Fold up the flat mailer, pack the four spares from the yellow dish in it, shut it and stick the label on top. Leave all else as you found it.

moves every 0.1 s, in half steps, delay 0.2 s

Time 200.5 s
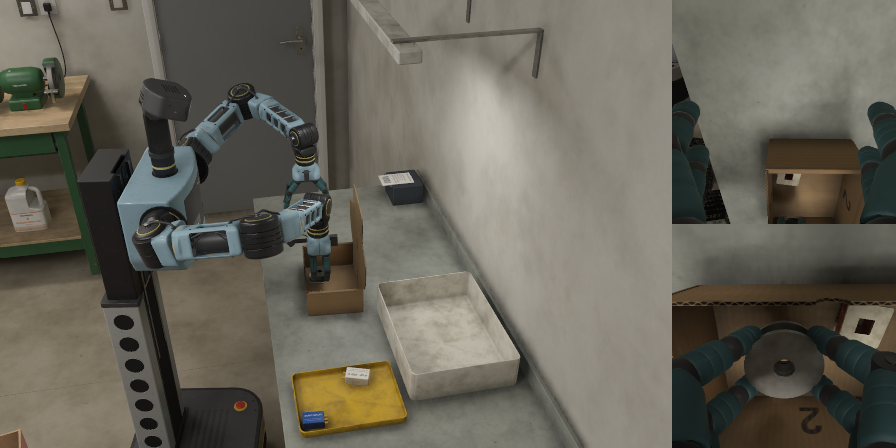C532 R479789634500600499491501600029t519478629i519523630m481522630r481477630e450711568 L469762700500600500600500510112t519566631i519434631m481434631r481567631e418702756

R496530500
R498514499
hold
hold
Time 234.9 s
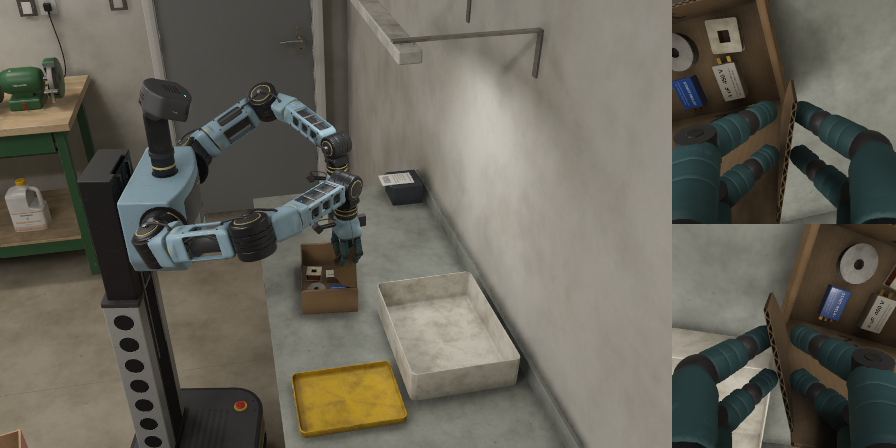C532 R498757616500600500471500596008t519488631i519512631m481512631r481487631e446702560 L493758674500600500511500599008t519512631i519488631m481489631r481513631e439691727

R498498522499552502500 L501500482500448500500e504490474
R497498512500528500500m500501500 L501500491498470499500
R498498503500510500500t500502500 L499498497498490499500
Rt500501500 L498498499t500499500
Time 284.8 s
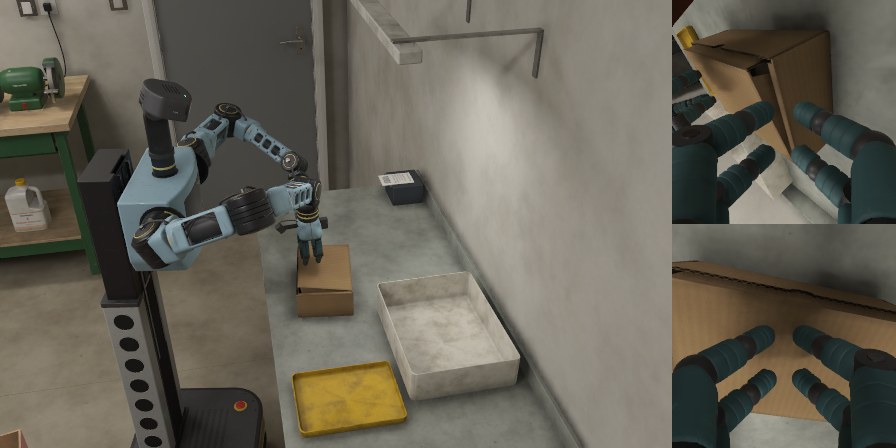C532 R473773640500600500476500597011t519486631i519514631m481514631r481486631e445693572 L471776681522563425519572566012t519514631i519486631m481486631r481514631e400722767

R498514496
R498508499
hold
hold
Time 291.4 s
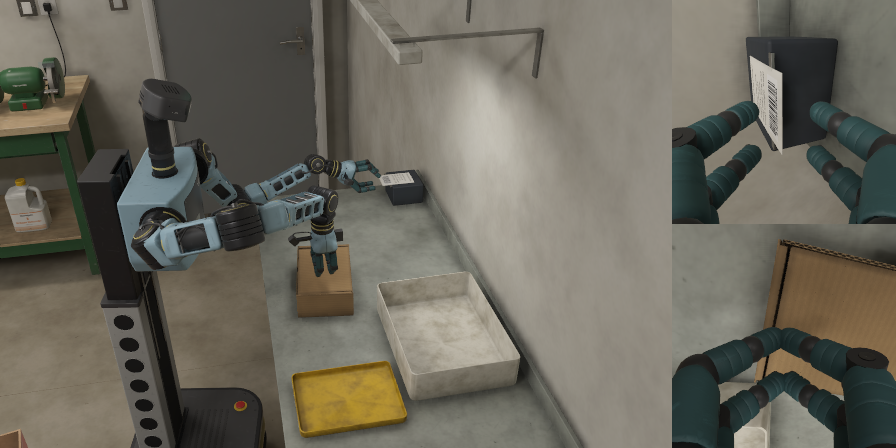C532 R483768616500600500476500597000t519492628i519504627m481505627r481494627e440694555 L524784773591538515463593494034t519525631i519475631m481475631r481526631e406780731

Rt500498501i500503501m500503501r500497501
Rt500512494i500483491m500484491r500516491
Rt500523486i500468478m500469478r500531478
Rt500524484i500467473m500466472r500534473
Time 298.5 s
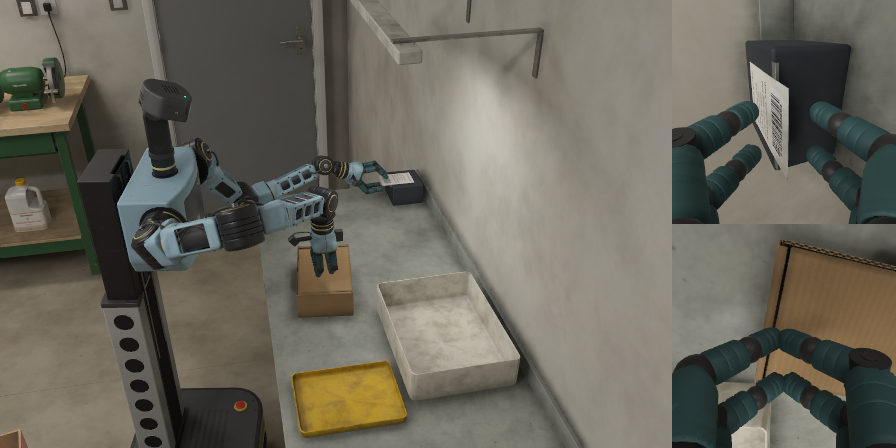C532 R483768616500600500476500597000t519491628i519504625m481506626r481494626e440694555 L530786773591537515463593494034t519525631i519475631m481475631r481526631e412777731

Rt500516492i500480488m500479488r500521488 L498496496
Rt500526484i500465474m500465474r500535474
Rt500522485i500469475m500469474r500531474
Rt500516490i500477483m500475481r500525482
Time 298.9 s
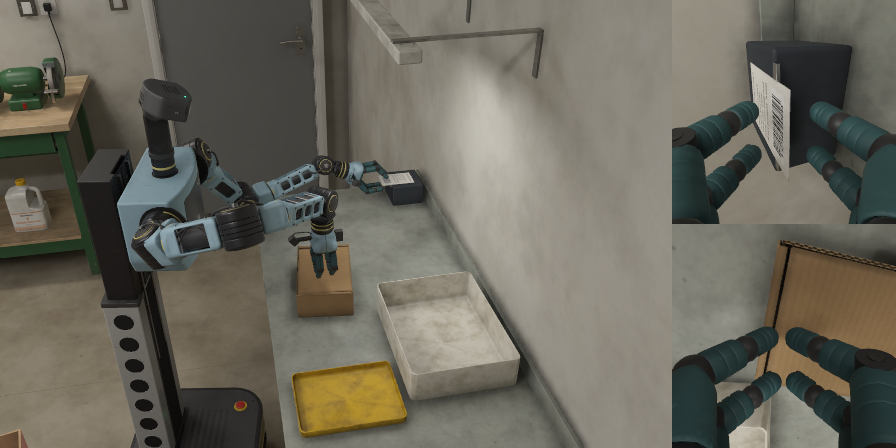C532 R483768616500600500476500597000t519492628i519505626m481506626r481494626e440694555 L531785772591538515463593494034t519525631i519475631m481475631r481526631e412777731

Rt500510495i500485491m500483489r500517490
Rt500504498i500493496m500491495r500509495
Rt500498501i500502501m500500501r500500501 Lt500495500i500505500m500506500r500495500
Rt500493504i500510505m500508504r500492504
Rt500493503m500508503 Lt500495500i500505500r500495500
Rt500501500i500499500m500498499r500502499 Lt500495500i500505500m500506500r500495500
Rt500516491i500478486m500477486r500523486 Lt500495500i500505500m500506500r500495500
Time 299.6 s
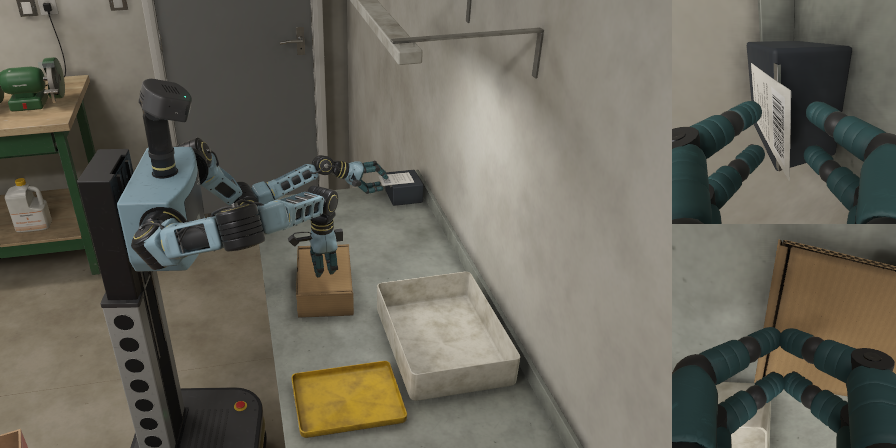C532 R483768616500600500476500597000t519490628i519506626m481507627r481492627e440694555 L530785772591537515463593494028t519522631i519478631m481479631r481523631e412777731

Rt500527483i500464472m500464472r500536472 Lt500495500i500505500m500506500r500495500
Ri500470475 Lt500495500i500505500m500506500r500495500
Rt500515491i500478484m500476482r500524482 Lt500495500i500505500m500506500r500495500
Rt500510495i500486491m500484489r500516489 Lt500495500i500505500m500506500r500495500
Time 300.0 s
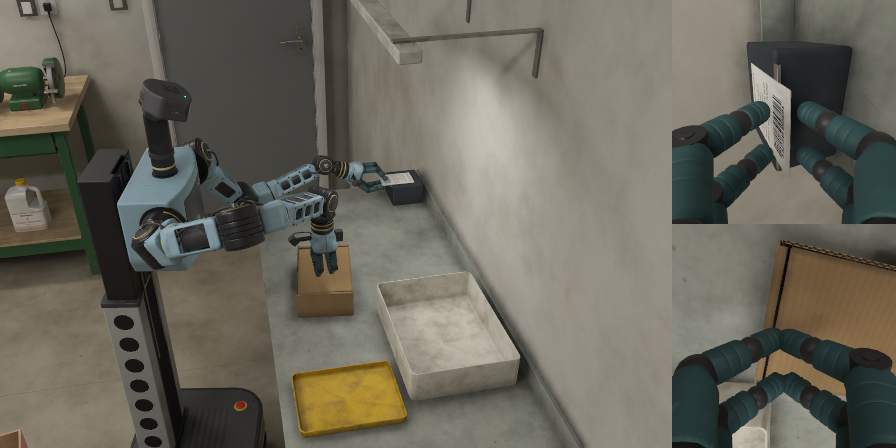C532 R483768616500600500476500597000t519493627i519503624m481504626r481495626e440694555 L530785772591537515463593494015t519515631i519484631m481486631r481516631e412777731

Rt500503499i500494497m500492496r500508496 Lt500495500i500505500m500506500r500495500
Rt500497502i500503502m500501501r500499501 Lt500495500i500505500m500506500r500495500
Rt500493503i500510504m500508503r500492503 Lt500495500i500505500r500495500
Ri500510504m500508503r500492503 L497494498t500496500i500505500m500501500r500495500
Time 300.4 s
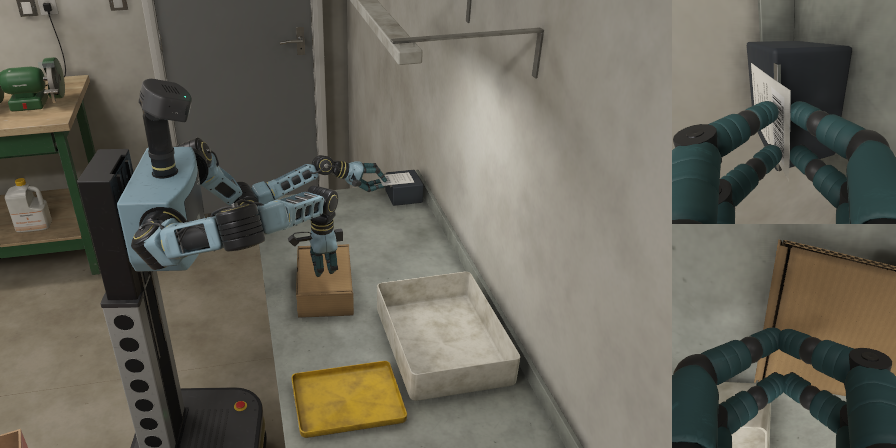C532 R483768616500600500476500597000t519492627i519503625m481505626r481494626e440694555 L530785772591537515463593494005t519510631i519489631m481492631r481511631e412777731

Rt500502499i500499499m500498499r500503499 L497486498t500498499i500503499m500505498r500497499
Rt500517492i500478487m500477487r500523487 L494470499t500494496i500509495m500512494r500492495
Rt500526483i500464473m500464472r500536472 L492450498t500490495i500515492m500518491r500487493
Ri500470476 L486420492500502500500t500489494i500515492r500486492
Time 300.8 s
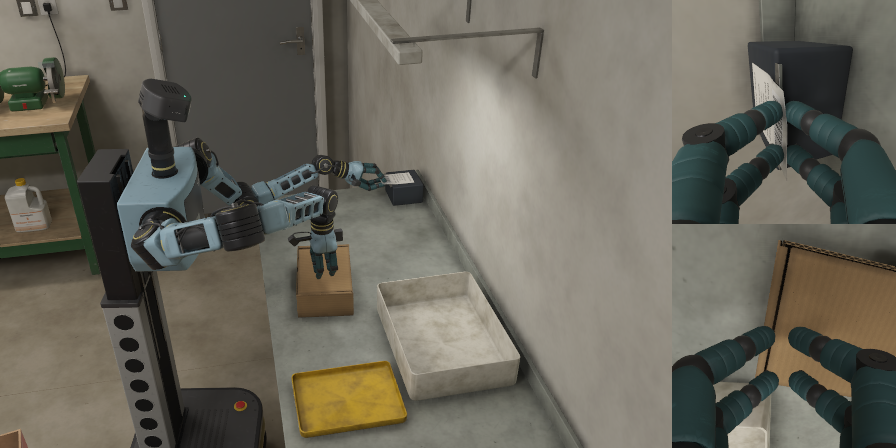C532 R483768616500600500476500597007t519487630i519511628m481511628r481489628e440694555 L530785772591538515463593494000t519507632i519492632m481493632r481508632e412777731

Rt500515490i500478484m500476482r500524482 L485390482t500491496m500516491e511486513
Rt500509495i500486491m500484489r500516489 L478388455500514500500r500486493
Rt500503499i500495497m500492496r500508496 L466414420500532500500
Rt500497502i500503502m500501501r500499501 L454450385500550500500
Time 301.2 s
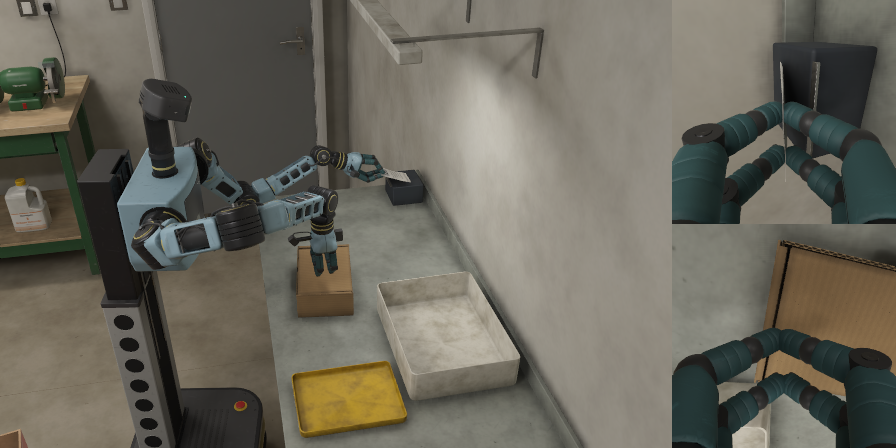C532 R483768616500600500476500597000t519493626i519503624m481505626r481495626e440694555 L529773771592538515463593494000t519505630i519494630m481496631r481507630e413776732

Rt500493504i500511505m500508504r500492504 L447478366500560500500
Ri500510504m500508503r500492503 L444492358501562498500
Rt500502500i500499500m500497499r500503499 L446498355500562500500
Rt500517491i500478487m500477486r500523486 L447500353500562500500
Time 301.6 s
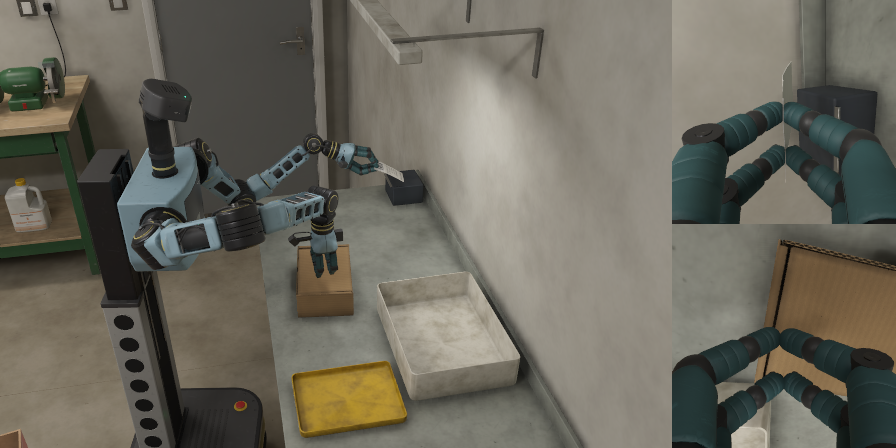C532 R483768616500600500476500597001t519489629i519506626m481507627r481492627e440694555 L523762755592538495462593502000t519505630i519494630m481496631r481507630e408777734

Rt500527483i500464473m500464472r500536472 L447500353500562500500
Ri500470475r500531474 L445500354500562500500
Rt500515490i500478483m500476482r500524482 L445500354500562500500
Rt500509494i500486490m500484489r500516489 L445500354500562500500
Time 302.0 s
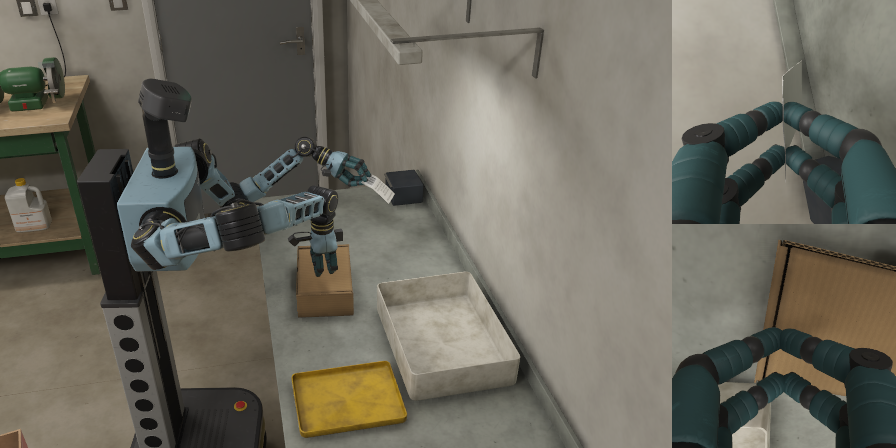C532 R483768616500600500476500597000t519494627i519503625m481504626r481495626e440694555 L513762728584538461466593517000t519505630i519494630m481496631r481507630e402780733

Rt500503498i500494496m500492495r500508495 L446500355498562499500
Rt500497502i500503502m500501501r500499501 L446500355497562501500
Rt500493504i500511505m500508504r500492504 L446500355497562501500
Rm500508503 L447498353499562502500
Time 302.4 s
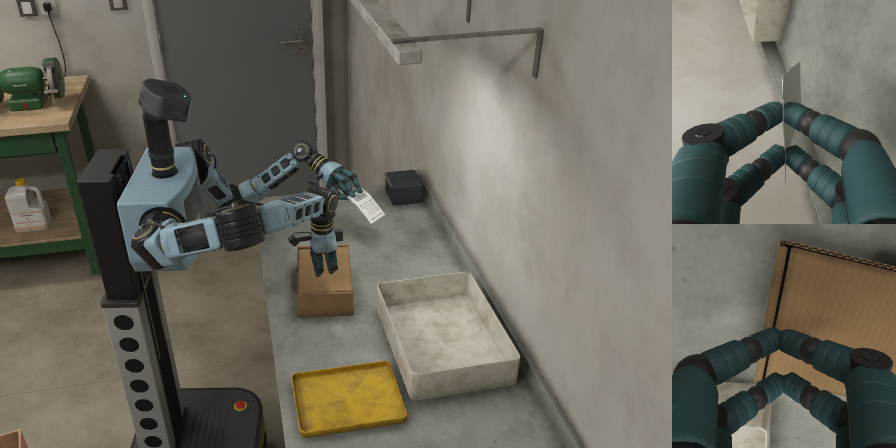C532 R483768616500600500476500597000t519492627i519503624m481505626r481494626e440694555 L504762703566538435474593527000t519505630i519494630m481496631r481507630e403781732

Rt500502499i500499500m500498499r500503499 L447498353500562500500e543498470
Rt500517491i500478487m500477486r500523486 L447498353500562500500e548496461
Rt500527483i500464473m500464472r500536472 L447500353498562499500e552496454
L444506358498558499500e548496454
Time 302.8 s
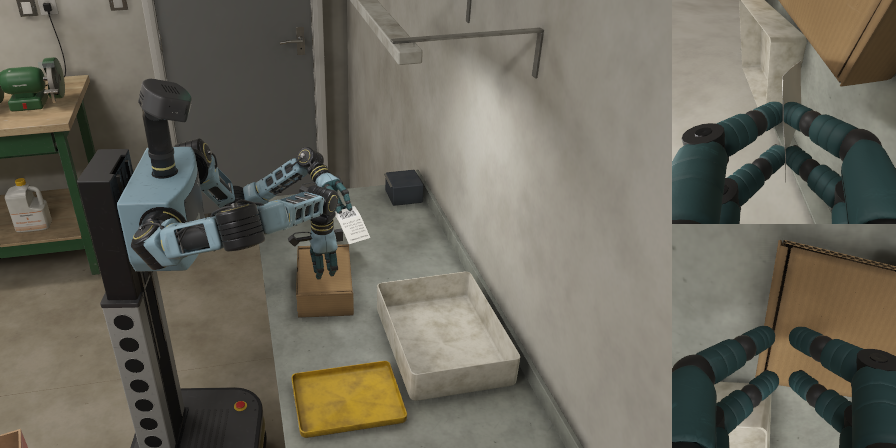C532 R483768616500600500476500597008t519487630i519511628m481511628r481489629e440694555 L496762682543538418483593534000t519505630i519494630m481496631r481507630e407780729

Rt500515491i500478484m500476482r500524482 L439518367500554500500e536500454
Rt500509495i500486491m500484490r500516490 L445522396500542500500
Rt500503498i500494496m500492495r500508495 L463516436500526500500
Rt500497501i500503501m500501500r500499500
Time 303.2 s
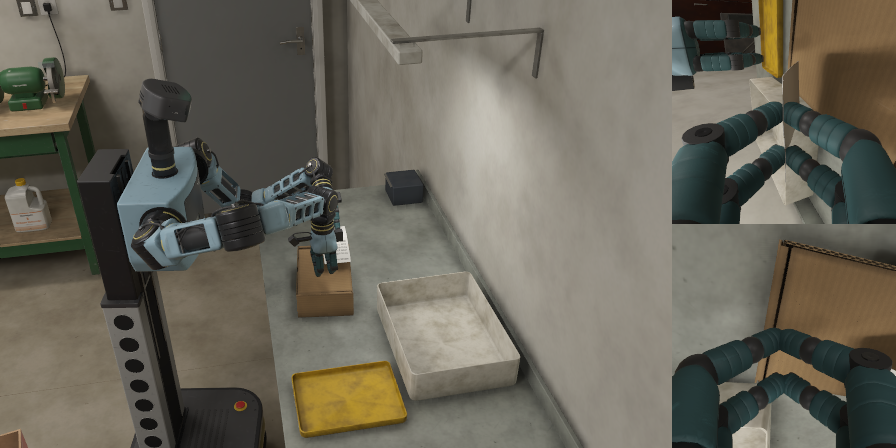C532 R483768616500600500476500597000t519494627i519503625m481505625r481495626e440694555 L486763658514538408495593537000t519505630i519494630m481496631r481507630e414780722

Rt500492503i500510504m500508503r500492503
Rt500493503m500508503r500492503
Rt500502500i500499500m500498500r500502500
Rt500517492i500478487m500477487r500523487
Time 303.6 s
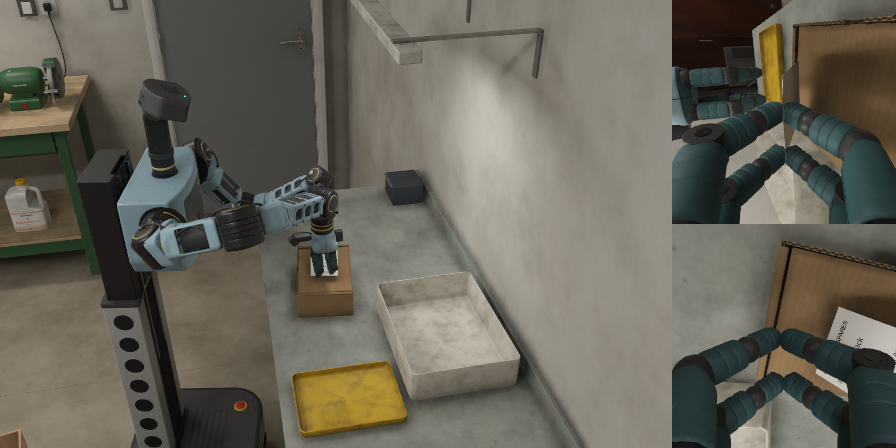C532 R483768616500600500476500597001t519489628i519506626m481507626r481492627e440694555 L482765650503538408499593538000t519505630i519494630m481496631r481507630e415781719

Rt500527484i500464474m500464473r500536473
Ri500470476
Rt500515490i500478484m500476482r500524482 L499500502
Rt500510494i500486491m500484489r500517489
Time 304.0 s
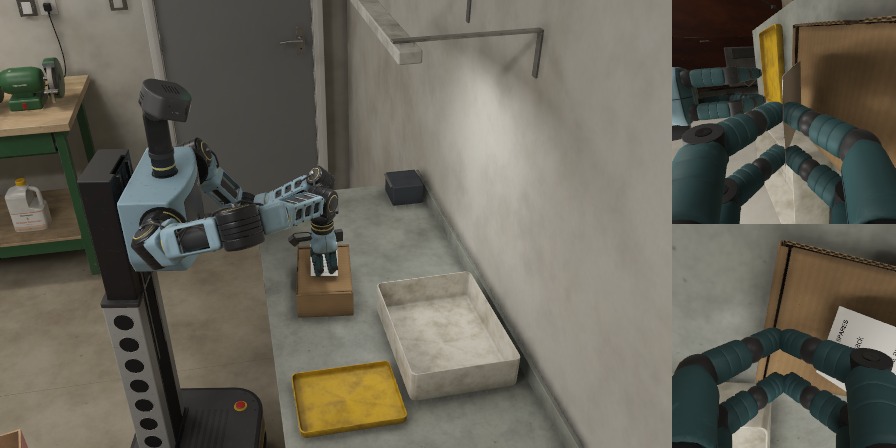C532 R483768616500600500476500597000t519493627i519502624m481504626r481495626e440694555 L482765650503538407499593538000t519505630i519494630m481496631r481507630e415781719

Rt500504498i500495497m500492495r500508495
Rt500497502i500504502m500501501r500499501
Rt500493504i500511505m500508504r500492504
Rm500508503
Rt500503499i500497499m500496498r500504498
Rt500518490i500476485m500476485r500524485
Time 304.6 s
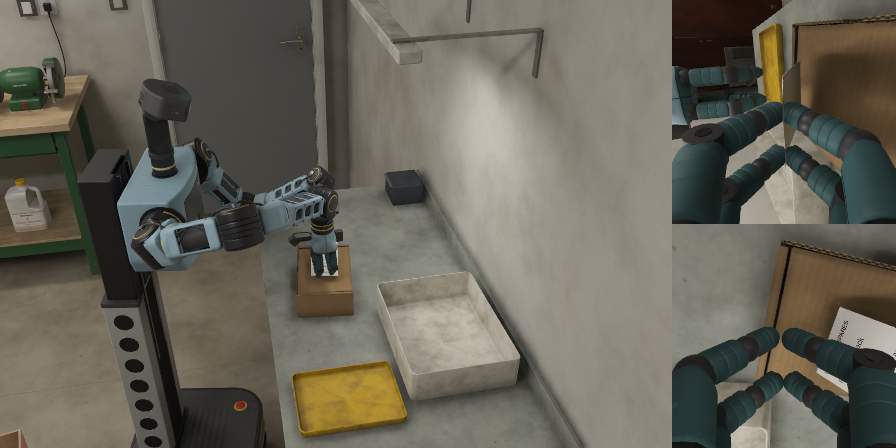C532 R483768616500600500476500597005t519488630i519509627m481509628r481490628e440694555 L482765650503538407499593538000t519505630i519494630m481496631r481507630e415781719

Rt500527482i500463471m500463471r500537470
Rt500521486i500471476m500470475r500530475
Rt500514492i500479486m500478484r500523484
Rt500508496i500487492m500486491r500515490
Rt500502499i500496497m500494496r500507496
Rt500496502i500505502m500503501r500497501
Rt500492503i500510504m500508503r500492503
Ri500509504m500508503
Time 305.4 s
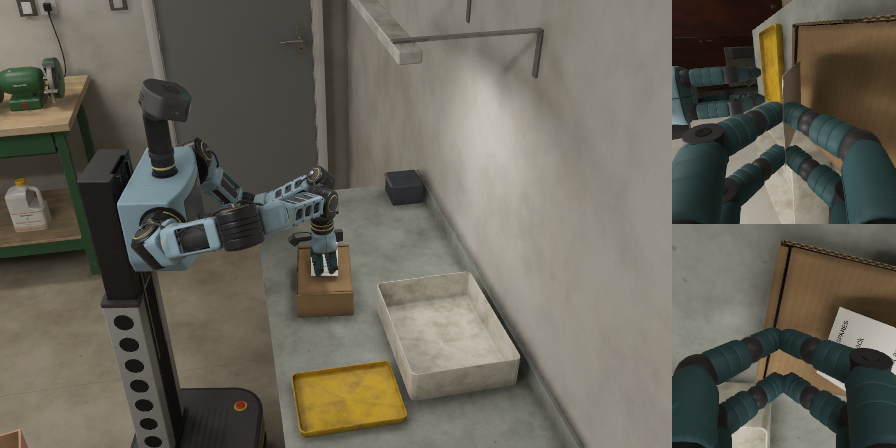C532 R483768616500600500476500597000t519492627i519503625m481505626r481494626e440694555 L482765650503538407499593538000t519505630i519494630m481496631r481507630e415781719

Rt500504498i500495498m500494498r500507497
Rt500519490i500475484m500475484r500526484
Rt500528482i500464471m500463471r500537471
Rt500520487i500472478m500470476r500530476
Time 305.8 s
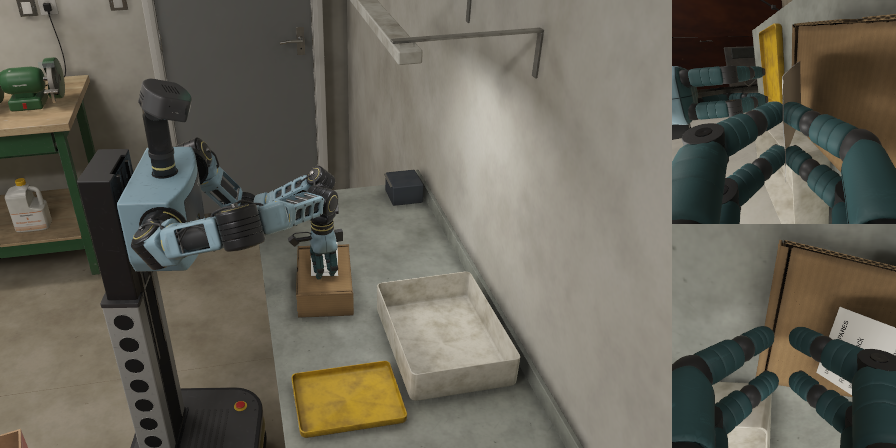C532 R483768616500600500476500597007t519487629i519510628m481510628r481489628e440694555 L482765650503538407499593538000t519505630i519494630m481496631r481507630e415781719

Rt500514492i500480486m500477484r500522484
Rt500508496i500488493m500485491r500514491
Rt500502500i500496499m500494497r500506497
Rt500496503i500505503m500503502r500497502
Rt500492504i500510505m500508504r500492504 Lt500493496
Rt500494502
Rt500505498i500495498m500493497r500506497
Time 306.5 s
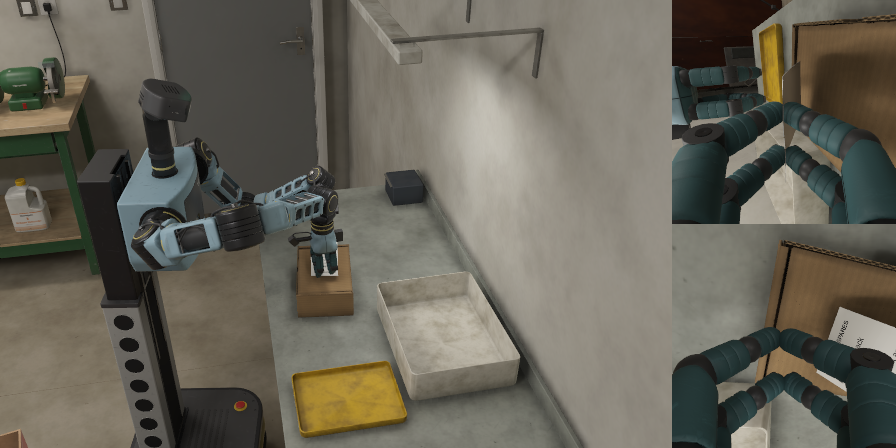C532 R483768616500600500476500597002t519489629i519507627m481508627r481491627e440694555 L482765650503538407499593538000t519505630i519494630m481496631r481507630e415781719

Rt500519490i500475484m500474484r500526484
Rt500527482i500464470m500464470r500537470
Rt500521486i500471476m500470474r500531475
Rt500514491i500479485m500477483r500523483
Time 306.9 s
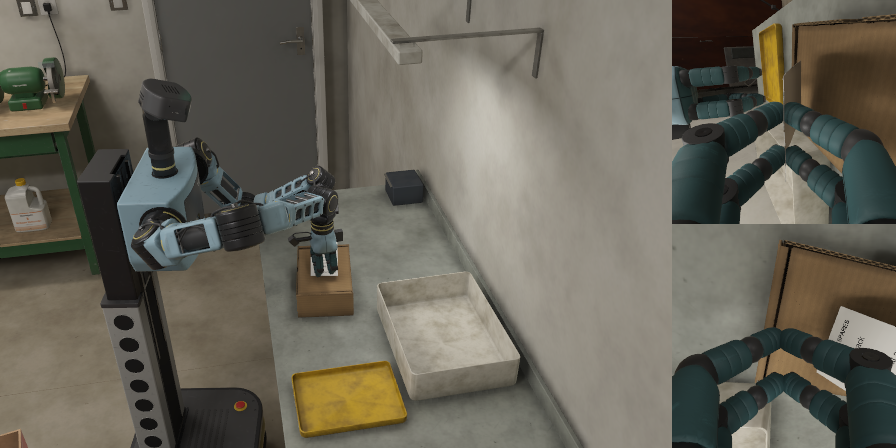C532 R483768616500600500476500597000t519493627i519503625m481505626r481494626e440694555 L482765650503538407499593538000t519506630i519494630m481496631r481507630e415781719

Rt500508496i500487492m500485490r500516490
Rt500502499i500495497m500493496r500507496
Rt500496502i500504502m500502501r500498501
R497504521t500492503i500511504m500508503r500492503 L497506501
R494512557500502500500i500510504r500492503 L497522501
R493534582t500508496i500491495m500489494r500511494 L496534502
R493560586t500522488i500471481m500471480r500529480 L497540505
R494572566t500527483i500465472m500465472r500536472 L498538508
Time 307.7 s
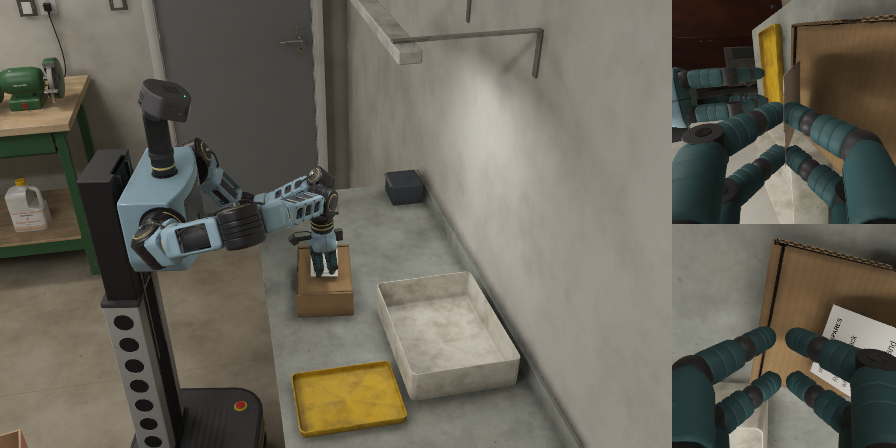C532 R483770620500600500476500597009t519486630i519511628m481511628r481488628e443694561 L482767650503538407499593538000t519506630i519494630m481496631r481507630e414781719

R495562536t500518489i500475481m500473479r500528479 L499534506
R497542512t500512494i500483489m500480487r500520487 L498524503500500500500
R497526501t500506497i500491495m500488493r500512493
R497514498t500500501i500499500m500497499r500503499
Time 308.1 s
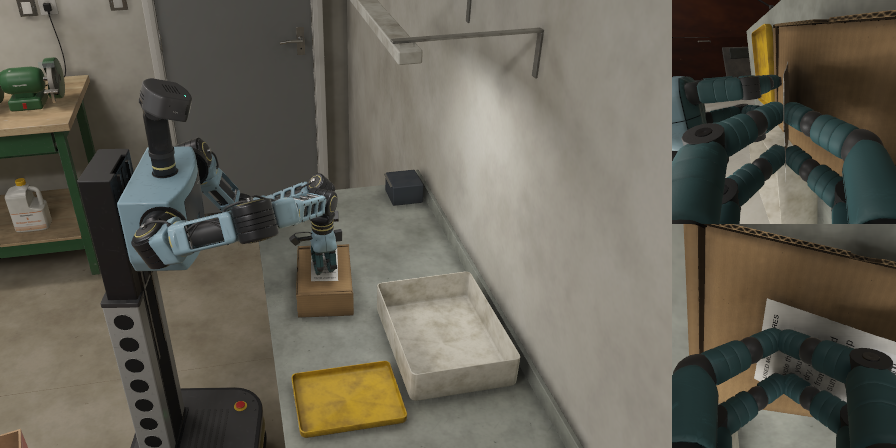C532 R482780631499600499477500597000t519493626i519502624m481504625r481495625e447699569 L482774651503538407499593538000t519506630i519494630m481496631r481507630e411782720

R498508499t500502500i500496499m500494498r500506498
R498508499t500514493i500480487m500478486r500522486
Rt500522486i500470476m500468475r500532475
hold
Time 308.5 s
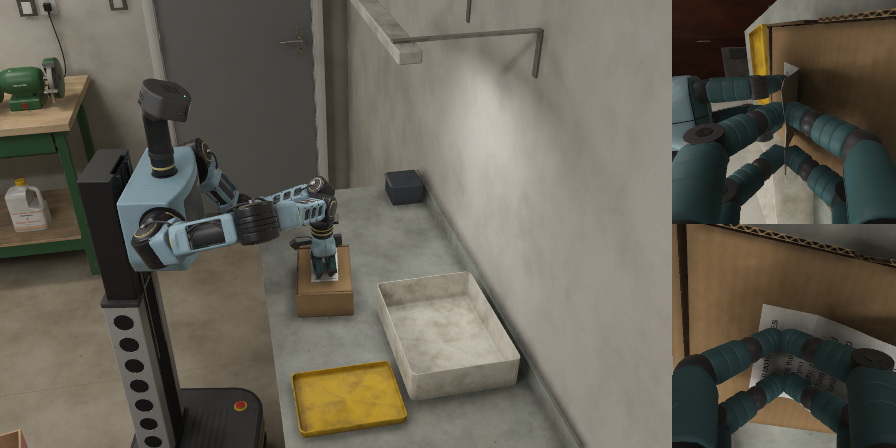C532 R482782631500600500477500597000t518492627i519504625m481506626r481494626e447699569 L482775651503538407499593538000t519506630i519494630m481496631r481507630e411782720

Rt500522487i500471478r500532476
Rm500468476
Ri500471478r500533476
Rt500523486i500470477m500468475r500533475
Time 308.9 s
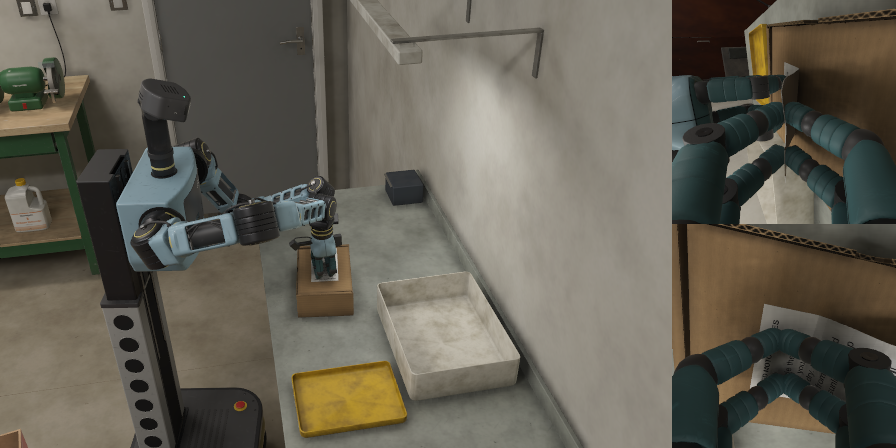C532 R482782631500600500477500597000t518493627i519502624m481504626r481495626e447700569 L482775651503538407499593538000t519506630i519494630m481495631r481507630e411782720

R498508499m500467475
Lt500496499i500506497m500509496r500493497
Rm500467474r500534474 L500498500t500501500i500501500m500501500r500501500
Rt500524486i500469477m500467474 L500496500t500502500i500498500m500498500r500502500
Ri500470477r500534474 L500496500t500504500i500496500m500496500r500504500
Rt500523486i500470477m500467475r500534475 L500496500t500509500i500490500m500487499r500509500
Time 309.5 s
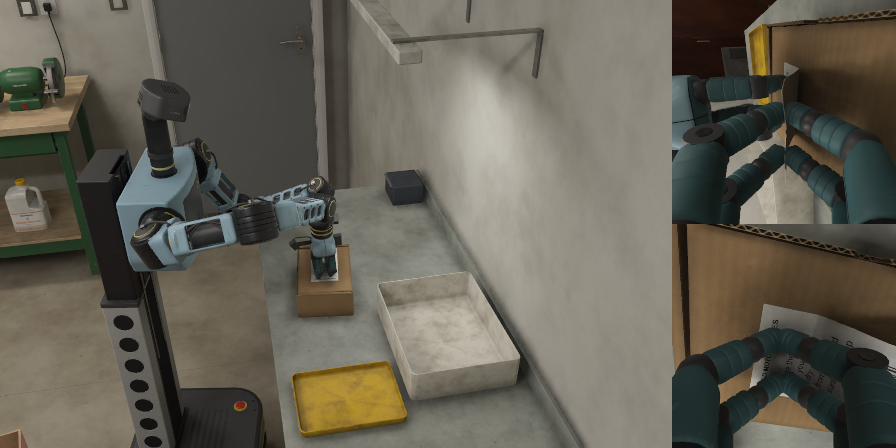C532 R482782631501600500477500597000t518493627i519502625m481504627r481495627e447699569 L482775651503538407499593538000t519507630i519494630m481495631r481508630e411782720

Rt500522486i500471478m500468476r500532476 Lt500510501m500489500r500511501
Rt500521488i500472480m500470478r500531478 L500496504t500510501i500493501r500510501
Rt500520489i500474482m500471480r500530480 L499498509t500507500r500508500
Rm500472481r500529481 L499498513
